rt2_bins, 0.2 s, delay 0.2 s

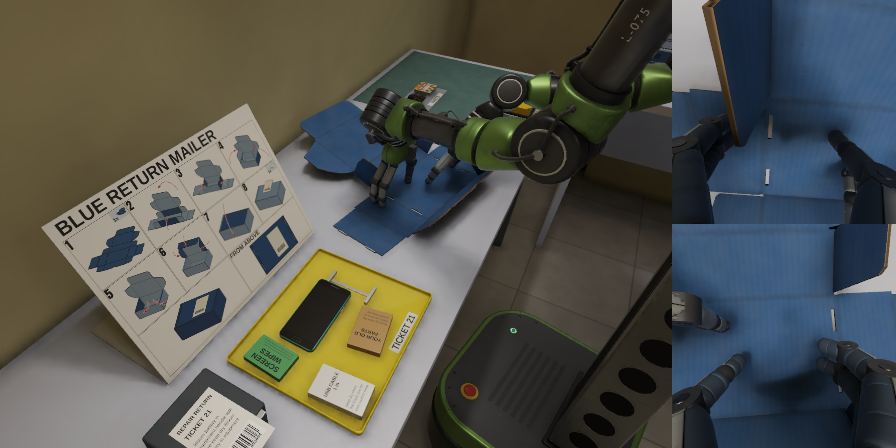R 438 -19 31, 41 -5 -91, 3 -100 7, 76, tips 0 -51 144, 12 43 144, -12 42 145. L 483 113 18, -1 1 -100, 0 -100 -1, 99, tips 0 58 146, 12 -57 146, -12 -58 147. Base. Camera 14 850 667, 50 -56 -66, -74 -67 1

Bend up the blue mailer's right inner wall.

0 130 86 126 144 147 113 183 128 135 124 128 124 127 128 123 127 128 128 128 128 128 128 51 128 129 127 128 128 128 128 128 129 128 128 128
